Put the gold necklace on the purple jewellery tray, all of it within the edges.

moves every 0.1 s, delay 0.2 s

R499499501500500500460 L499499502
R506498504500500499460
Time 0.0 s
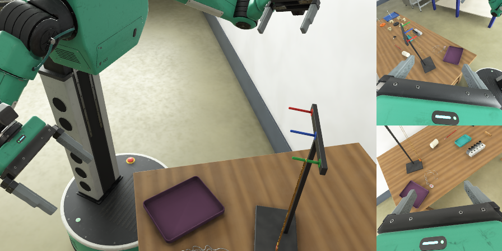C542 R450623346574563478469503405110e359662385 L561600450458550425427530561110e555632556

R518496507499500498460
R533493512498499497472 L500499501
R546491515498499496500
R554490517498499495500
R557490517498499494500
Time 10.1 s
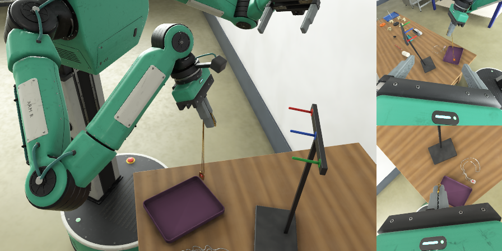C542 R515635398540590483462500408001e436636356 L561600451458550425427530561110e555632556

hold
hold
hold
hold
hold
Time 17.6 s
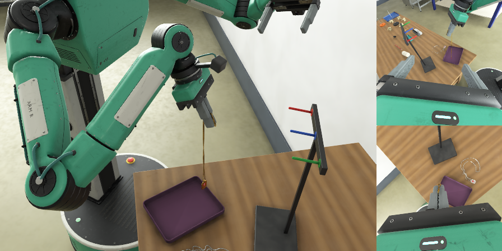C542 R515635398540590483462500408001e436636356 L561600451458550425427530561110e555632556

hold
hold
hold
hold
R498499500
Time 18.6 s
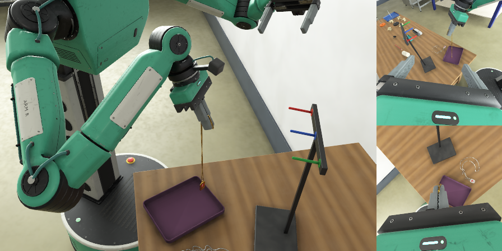C542 R513636397540590483462500408001e432634354 L561600451457550425427530561110e555632556

R478514489
R479513489
R480512489
R480512490
R481512491501500500500
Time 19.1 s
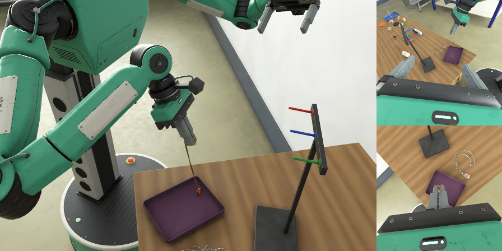C542 R502643391539591483462500408001e414629348 L561600451458550425427530561110e555632556

R484513492
R489515495
R494522498500500501500
R497530500
R499540501500500501500
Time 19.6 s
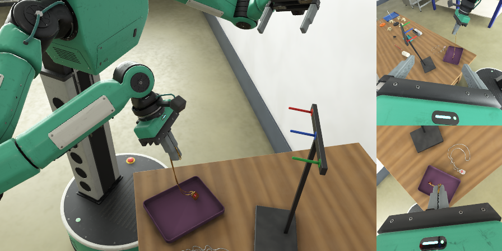C542 R494651386539591484462500408001e398626347 L561599450458550425427530561110e555632556

R499547502501500501500
R499552503501500501500
R498553502
R498552502500500501500
R499548502
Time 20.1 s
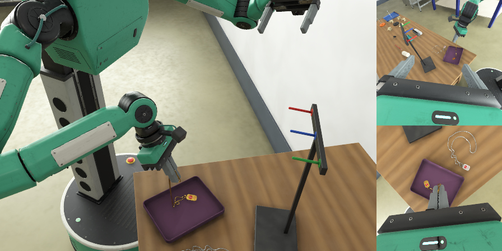C542 R494672386537592485461501408001e393632350 L561599450458550425427530561110e555632556

R500541502500500501500
R499533501
R499524501
R499516501501500500500
R499508501
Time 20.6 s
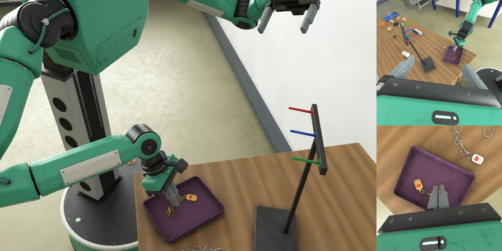C542 R493696386535592485461500408001e391641354 L561600450458550425427530561110e555632556

R499502501500500500500
hold
hold
hold
R499499501500500500534
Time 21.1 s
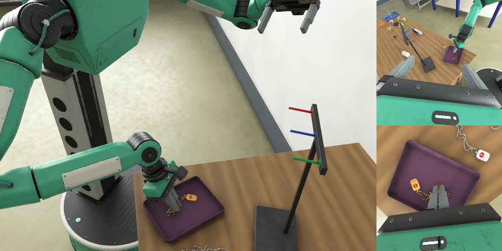C542 R493701386535593486461501408001e391643355 L561599450458550425427530561110e555632556

hold
hold
R500499500
R500496500e503497498
R499488501e503494496
R498478501
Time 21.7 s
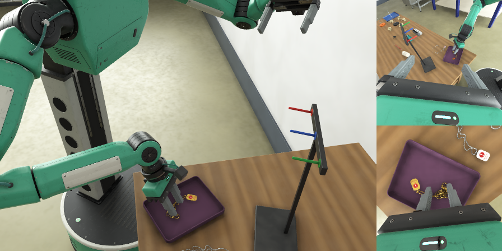C542 R493701386535593486461501408035e391642355 L561600450458550425427530561110e555632556

R497467502
R496459502
R494456502
R493458503
R494464503
